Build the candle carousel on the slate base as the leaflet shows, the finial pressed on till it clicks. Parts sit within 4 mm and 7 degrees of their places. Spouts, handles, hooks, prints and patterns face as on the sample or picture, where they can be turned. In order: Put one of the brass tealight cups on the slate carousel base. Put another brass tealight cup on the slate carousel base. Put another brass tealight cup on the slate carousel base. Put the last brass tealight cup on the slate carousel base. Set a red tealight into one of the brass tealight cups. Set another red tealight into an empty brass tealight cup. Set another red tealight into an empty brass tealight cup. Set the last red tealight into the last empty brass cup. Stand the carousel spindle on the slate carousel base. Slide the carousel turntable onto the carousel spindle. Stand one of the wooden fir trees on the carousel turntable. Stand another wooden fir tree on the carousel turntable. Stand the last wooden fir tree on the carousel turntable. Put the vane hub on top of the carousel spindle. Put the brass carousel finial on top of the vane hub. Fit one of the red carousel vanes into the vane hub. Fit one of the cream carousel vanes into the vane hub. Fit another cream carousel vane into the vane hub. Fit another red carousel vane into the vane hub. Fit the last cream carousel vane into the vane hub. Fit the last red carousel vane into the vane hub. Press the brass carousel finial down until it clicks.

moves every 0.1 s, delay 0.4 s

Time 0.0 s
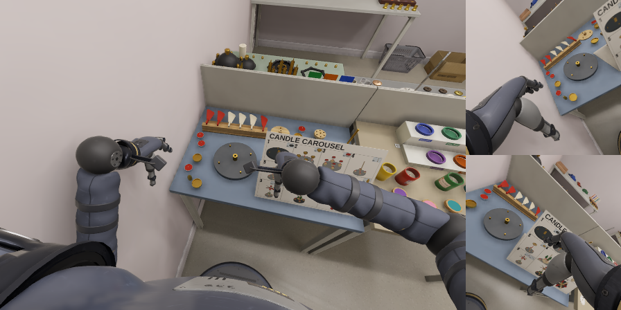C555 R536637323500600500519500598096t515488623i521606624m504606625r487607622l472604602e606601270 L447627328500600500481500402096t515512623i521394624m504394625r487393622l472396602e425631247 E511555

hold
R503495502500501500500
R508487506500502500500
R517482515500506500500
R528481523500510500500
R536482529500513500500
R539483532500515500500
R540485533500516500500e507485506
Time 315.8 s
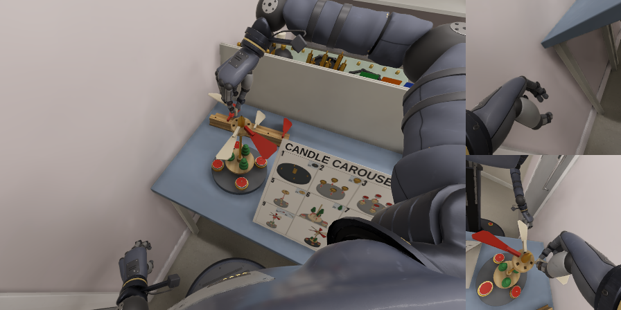C555 R502592351498600493419494441000t515538624i516556626m507545563r490543556l478542551e588546331 L430684274489597523543526413030t515476624i523431625m507431625r490460566l479461560e434617166 E479555

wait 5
R501502498502502501500
R502503496503504503500
R503504496503504503500
R503504497503503503500
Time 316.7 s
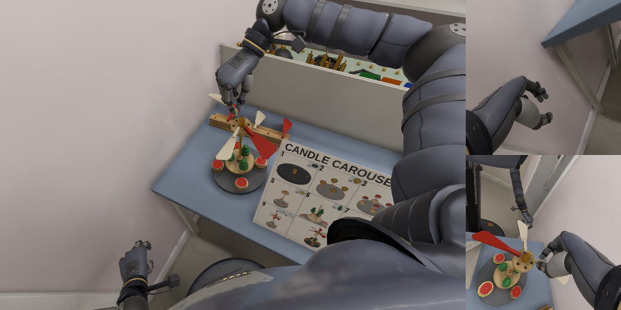C555 R502592351498600492419494442000t515538624i516556626m507545563r490543556l478542551e588546331 L430685274489597523543526413030t515476624i523431625m507431625r490460566l479461560e434616167 E479555

R501504498502502502500
R500503499
R500503500
R500503500
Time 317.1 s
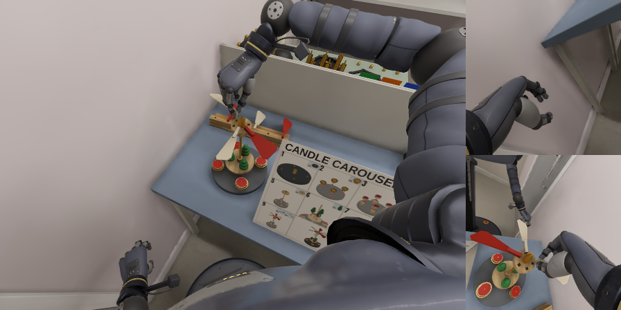C555 R503593350495600496417493445000t515538624i516556626m507545563r490543556l478542551e591547329 L430685274489597523543526413030t515476624i523431625m507431625r490460566l479461560e434616167 E479555

R500504500
R500505500
R500505501
R500505501
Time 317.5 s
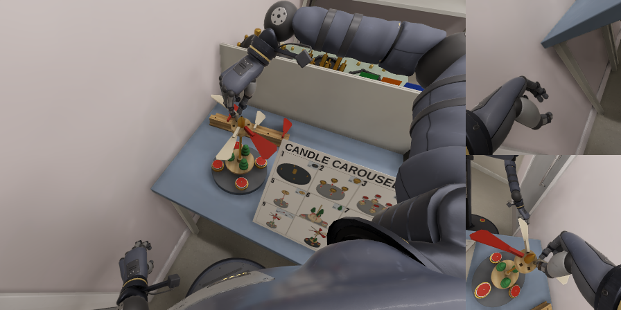C555 R503594349493600498416493446000t515538624i516556626m507545563r490543556l478542551e593548328 L430685274489597523543526413030t515476624i523431625m507431625r490460566l479461560e434616166 E479555

hold
R500503500
hold
Rt502507498i502490497
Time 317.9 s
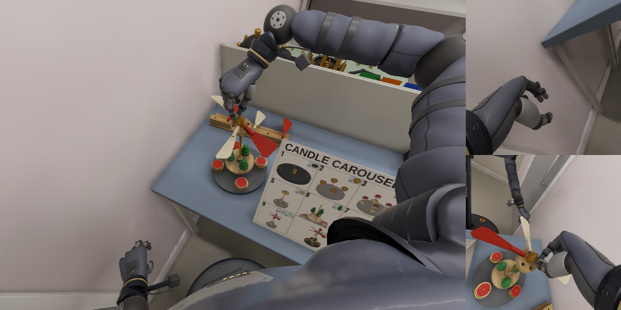C555 R503596349493600498416493446000t515538624i516556626m507545563r490543556l478542551e593549328 L430685274489597523543526413030t515476624i523431625m507431625r490460566l479461560e434616167 E479555

hold
hold
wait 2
Rt502515495i502484493m500500501r500500501l500500501
Rt503524490i504475488
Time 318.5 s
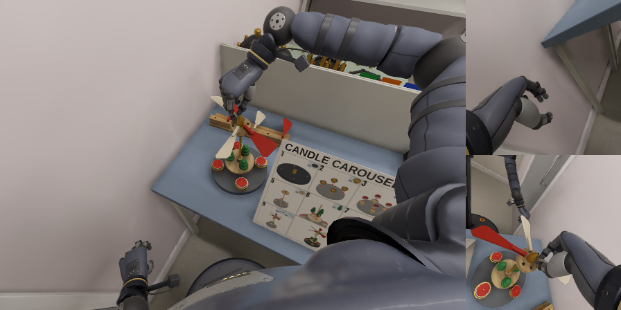C555 R503597349493600498416493446000t515538624i516555626m507545563r490543556l478542551e593549328 L430685274489597523543526413030t515476624i523431625m507431625r490460566l479461560e434616167 E479555

R500504502498501499500t504527488i506473486
R501505504496501498500
R501507504495501497500m500500499r500500499
R500508504496501497500
R500509503497501497500
R501509502498500498500
R502510501
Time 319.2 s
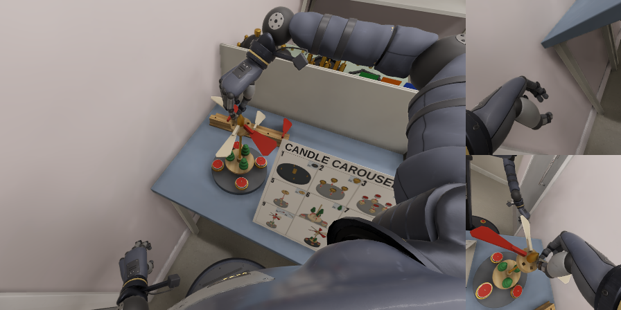C555 R503598351495600494415492448000t515538624i516555625m507545563r490543557l478542551e591550329 L430685274489597523543526413030t515476624i523431625m507431625r490460566l479461560e434617167 E479555

R502510501
hold
R501510500499500499500
Rt504527488l501500499
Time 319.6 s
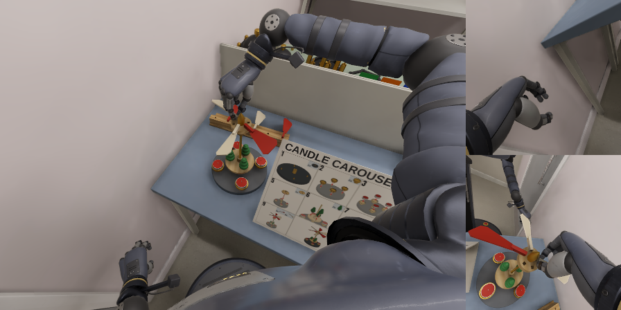C555 R503599351497600491415493448000t515539624i516555625m507545563r490543556l478542551e590550330 L430685274489597523543526413030t515476624i523431625m507431625r490460566l479461560e434617167 E479555

hold
hold
hold
hold
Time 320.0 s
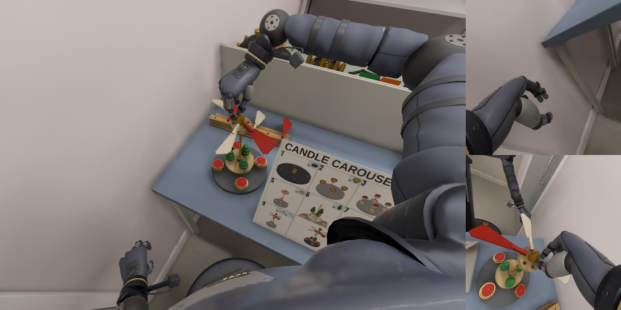C555 R503599352497600491415493448000t514539624i516555625m507545563r490543556l478542551e590550330 L430685274489597523543526413030t515476624i523431625m507431625r490460566l479461560e434617167 E479555

hold
R501505500t502514495i503486494
R500501500t500499500i500499500
Rt500498500i500501500
R500500500t500497500i499502500
R500496500t500497500i499503500
R501492500
